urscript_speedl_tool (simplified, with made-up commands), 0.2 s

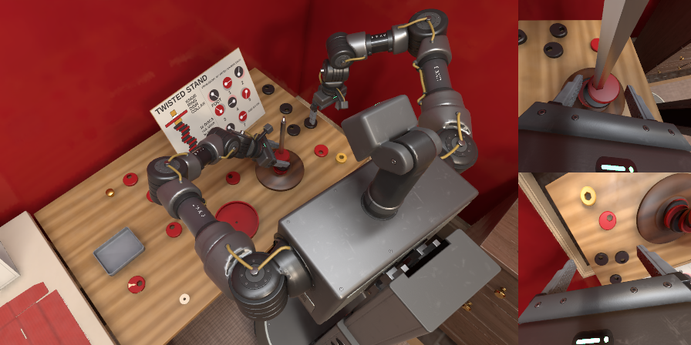R 234 1023 859, 0 100 0, -82 0 -57, 110. L 71 1084 720, 70 67 26, 35 0 -94, 76. Base. Camera 1210, -1 86 51, 100 1 0

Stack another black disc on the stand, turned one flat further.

right: speedl(in_tool([0.000, 0.000, 0.000, 0.00, 0.00, 0.00]), a=5)
right: rq_move(0)
left: speedl(in_tool([0.000, -0.002, -0.050, 0.00, 0.00, 0.00]), a=5)
left: rq_move(79)
set_base([0.000, 0.000, 0.00])
